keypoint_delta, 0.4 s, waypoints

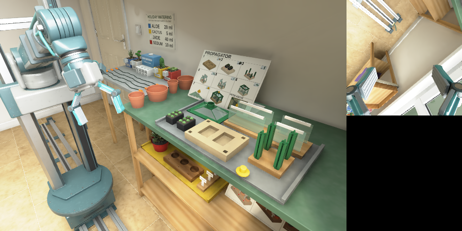R -189 244 427, 29 93 -24, 95 -30 -3, 96. Base. Camera 1343, -2 49 87, 100 4 0

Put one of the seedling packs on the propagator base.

R531521583531466410484523568
